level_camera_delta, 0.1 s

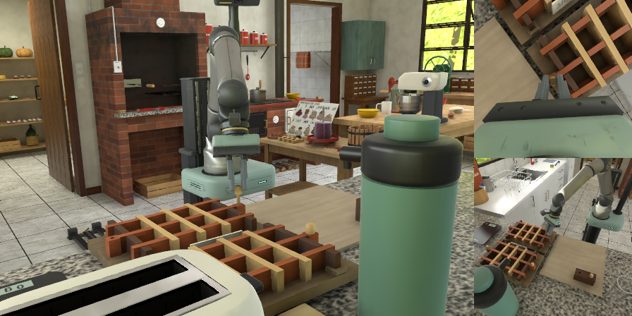R -5 288 976, 3 94 -34, -99 0 -10, 16. Base. Camera 395, -1 22 98, 100 3 0

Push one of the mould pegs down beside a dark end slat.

R500505500500500500484 B500500500
